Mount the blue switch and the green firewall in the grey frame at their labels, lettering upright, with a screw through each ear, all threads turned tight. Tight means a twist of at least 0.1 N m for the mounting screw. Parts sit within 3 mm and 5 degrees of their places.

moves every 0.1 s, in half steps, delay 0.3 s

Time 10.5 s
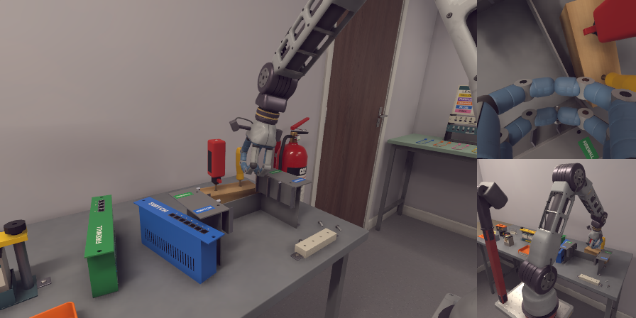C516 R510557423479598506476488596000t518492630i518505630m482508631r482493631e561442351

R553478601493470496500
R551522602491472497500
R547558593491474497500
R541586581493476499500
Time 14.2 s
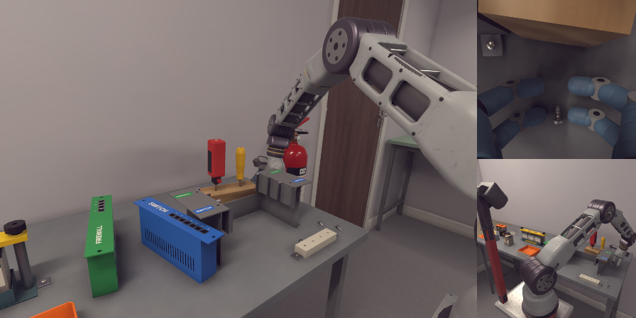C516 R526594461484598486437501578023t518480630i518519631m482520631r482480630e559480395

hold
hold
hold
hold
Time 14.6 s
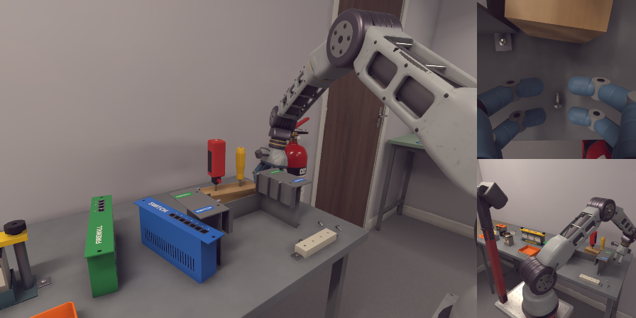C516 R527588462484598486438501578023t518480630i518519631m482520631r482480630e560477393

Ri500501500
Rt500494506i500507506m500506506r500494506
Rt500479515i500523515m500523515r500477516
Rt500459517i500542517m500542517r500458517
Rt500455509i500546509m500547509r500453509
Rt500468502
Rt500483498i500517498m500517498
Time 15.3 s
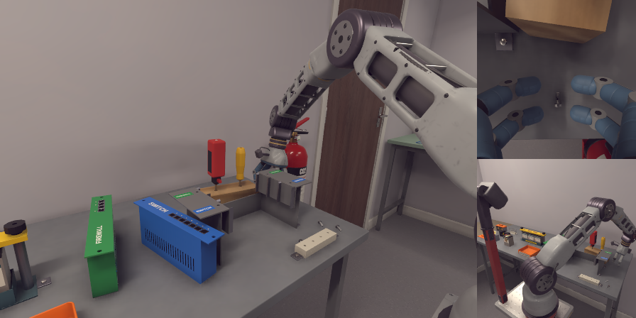C516 R527588462484598486438501578037t518474637i518527638m482526637r482474637e560477393

Ri500506499
Rr500498500
R501496501t500504500i500498500m500498500r500502500
R504480504t500509500i500495500m500494500r500506500
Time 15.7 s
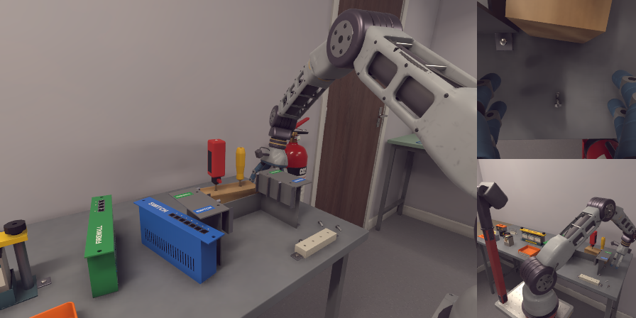C516 R527588462484598486438501578126t518428647i518572647m482572647r482428647e560477393

R510456507t500511500i500492500m500491500r500509500
R516428512t500510500i500490500m500490500r500510500
R519408515t500508500i500489500m500490500r500510500
R519394515500498500500t500506500i500489500m500490500r500511500
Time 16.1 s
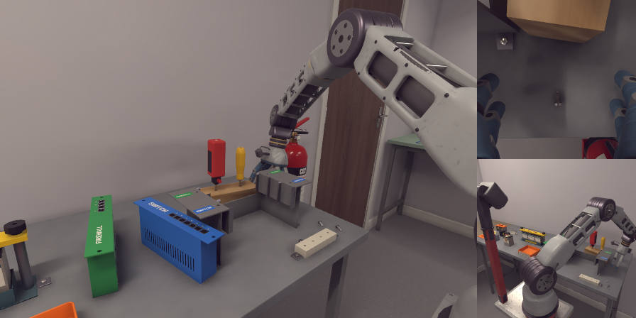C516 R527586462484598486437501578125t518430647i518571647m482572647r482429647e561477393

R514384511503496500500t500504500i500490500m500489500r500511500
R501380499506492500500t500504500i500490500m500489500r500511500
R484382482507488501500t500506500i500489500m500489500r500511500
R458398460511482503500t500507500i500489500m500489500r500511500
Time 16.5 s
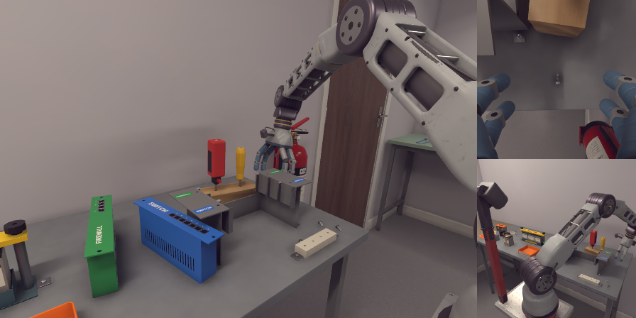C516 R531569465484598486437501578100t518442647i518559647m482559647r482442647e564471390

R437416442516476504500t500508500i500489500m500490500r500504500
R422434431517472503500t500508500i500496500m500496500r500505500
R417446425517472503500t500508500i500496500m500496500r500504500
R414452422517472503500t500498500i500499500m500499500r500501500
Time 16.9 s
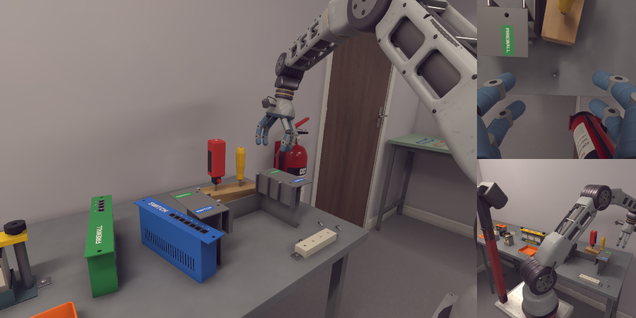C516 R528545462484598490431496572082t518449647i518546647m482546647r482455647e564460380

R415452421518472501500t500501500i500491499m500491499r500507499
R414454422518470501500t500501500i500499500m500499500r500501500
R414456419518470501500t500504500r500501500
R411466420520470500500t500505500i500503500
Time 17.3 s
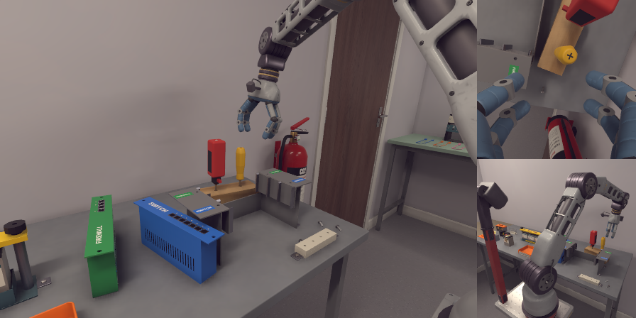C516 R511533447483599500418486556068t518457647i518540647m482540647r482459647e560449364

R409476418521470498500t500502500i500497500m500497500r500503500
R408492417521470498500t500505499i500491499m500491499r500509499
R409504415520470497500t500501500i500501500m500501500r500499500
R411520417521470495500r500497500
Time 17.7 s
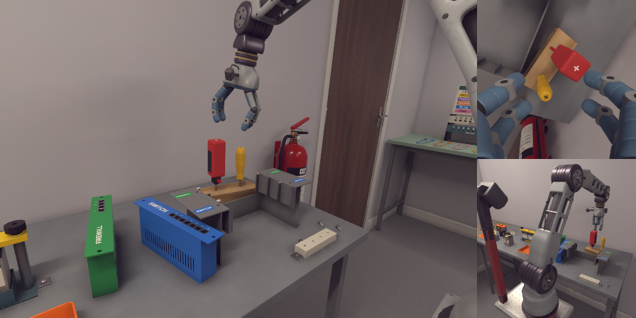C516 R493524431482598510408480535064t518459647i518539647m482539647r482461647e557442349

R411532420521470495500
R414544422520470494500
R415554424520472494500
R418558424520474494500
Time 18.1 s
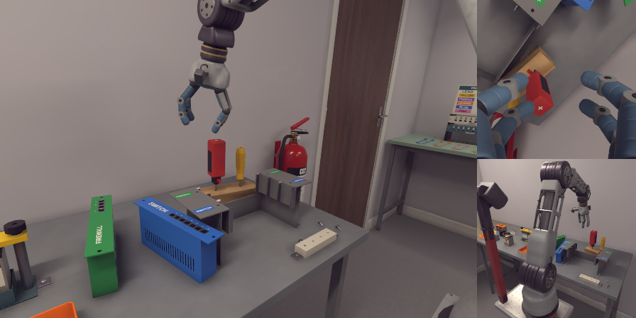C516 R475525414481596521403479511059t518461647i518536647m482537647r482464647e553439339

R419558425520474494500
R418558426518472493500
R418558426520472491500
R418558426520474491500
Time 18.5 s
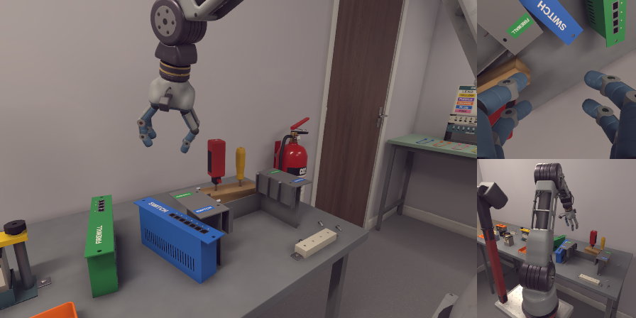C516 R457535398480593531402483488062t518461647i518539647m482539647r482462647e544441333

R421558429520476491500
R435560440515480493500
R451560456511484494500
R473552476506492497500
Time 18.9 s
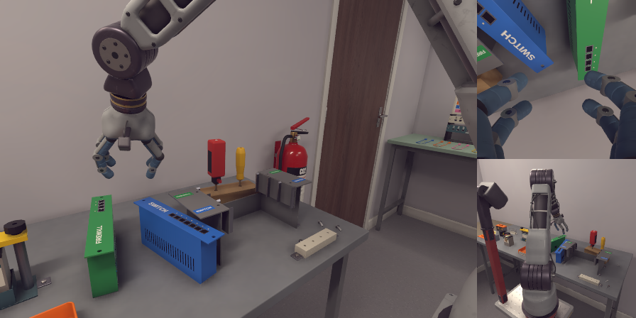C516 R440547383479589540406493467062t518461647i518539647m482539647r482461647e531446329

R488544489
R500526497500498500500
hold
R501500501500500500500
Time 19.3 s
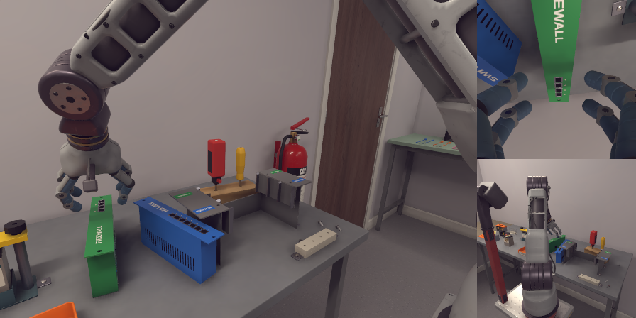C516 R430559374479587545410500457062t518461647i518539647m482539647r482461647e520453325

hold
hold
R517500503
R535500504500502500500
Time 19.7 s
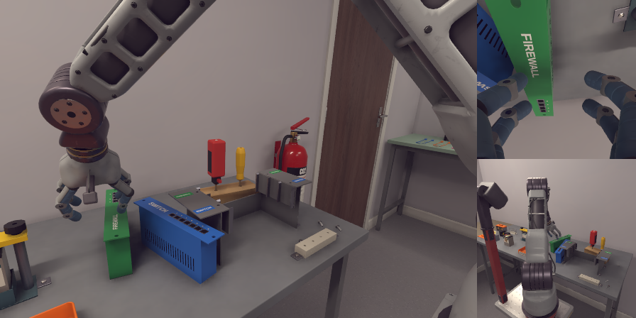C516 R430562373479587545410501456062t518461647i518539647m482539647r482461647e519455326

R544498503500504500500
R538500504
R523500502
hold
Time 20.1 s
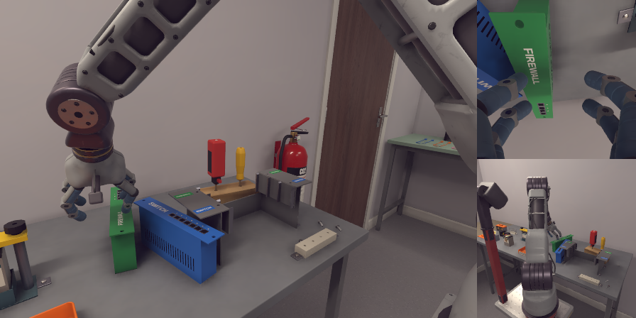C516 R433562374479587545410500457062t518461647i518539647m482539647r482461647e521453326

hold
R499480504
R495462514497500500500
R484460543491500497500
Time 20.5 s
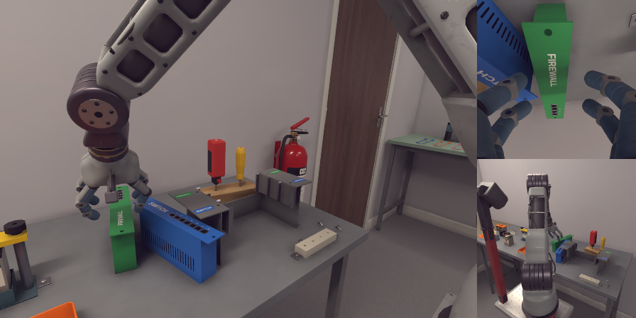C516 R438562374479587545409500458062t518461647i518539647m482539647r482461647e524451325

R470474574487500493500
R459488600481500490500
R457498608480500492500
R461512598481500493500
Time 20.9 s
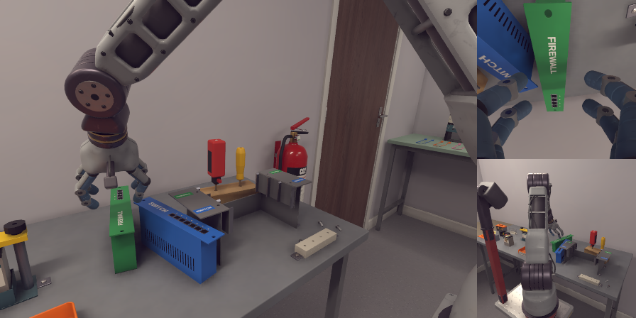C516 R437556378480588543409500458062t518461647i518539647m482539647r482461647e525450327

R470524577486500495500
R482536547493500496500
R493538521
R496522504500500500500
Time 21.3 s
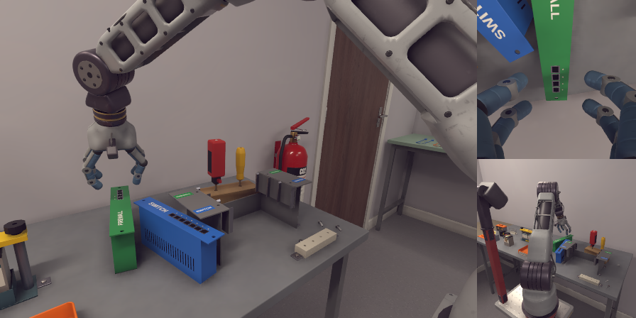C516 R429555398486594531409500458062t518461647i518539647m482539647r482461647e517461341

R499510501
hold
hold
R500516500
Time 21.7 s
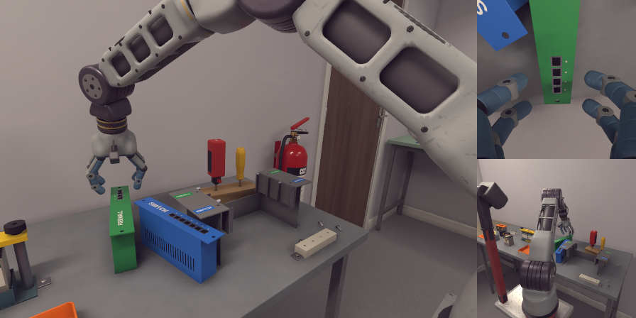C516 R426562404488595528409500458062t518461647i518539647m482539647r482461647e512469346

R500534500
R500548500
R500546500t500502500i500498500m500498500r500502500
R501546499t500505500i500495500m500495500r500505500
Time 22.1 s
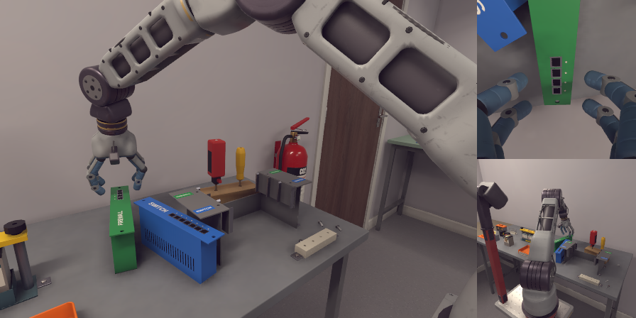C516 R426563404488595528409500458062t518461647i518539647m482539647r482461647e512469347

R501540499
R500524500t500505500i500495500m500495500r500505500
Rt500505500i500495500m500495500r500505500
R500500500t500506500i500495500m500495500r500505500
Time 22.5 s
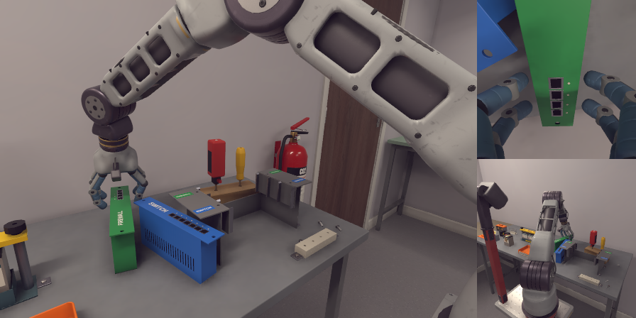C516 R426573404488595528409500458059t518463647i518538647m482538647r482463647e510472348

Rt500506500i500495500m500494500r500505500
Rt500506500i500494500m500494500r500505500
Rt500506500i500494500m500494500r500505500
Rt500501500i500494500m500498500r500505500
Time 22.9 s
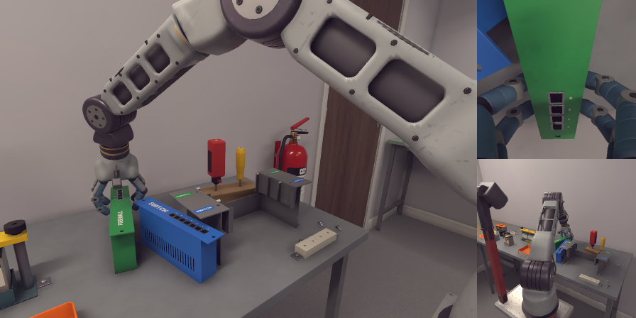C516 R426576404488595528409500458047t518469647i518532647m482532647r482469647e509474348

Rt500506498i500493498m500493498r500506499
Rt500515495i500480493m500479493r500519494
Rt500524490i500468486m500467486r500531487
Rt500526490i500465485m500464485r500534485
Rm500465485
hold
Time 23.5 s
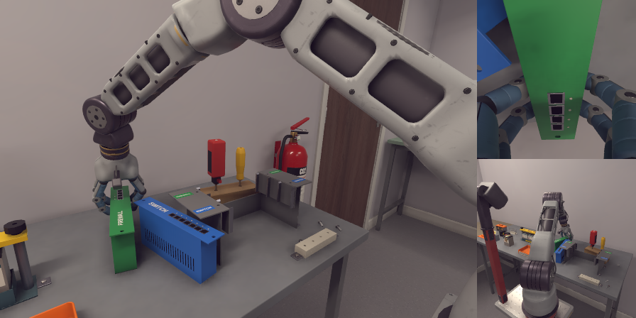C516 R426576404488595528409500458036t518474647i518527647m482526646r482474646e509474348

hold
hold
R500496500
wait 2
R497478497
R493458493
R488436489
R486420486
R486410486
R486412486
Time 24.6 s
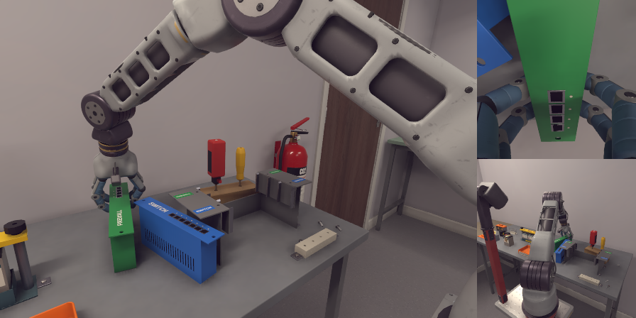C516 R426573404488595528409500458036t518475647i518526647m482526646r482475646e509472347

R490430487497502500500
R491448489
R496468496
hold
